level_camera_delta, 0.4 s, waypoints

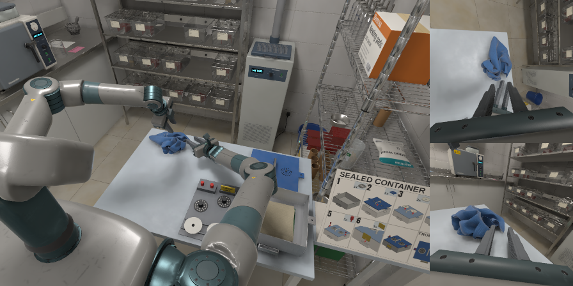R -107 870 970, -55 34 76, 81 1 58, 35. L -189 712 890, 12 88 45, 23 -47 85, 35. Base. Camera 912, 1 68 74, 100 -2 0

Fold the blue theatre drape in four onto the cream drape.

R491509514500500500500 L500500500500500500500 B500500500
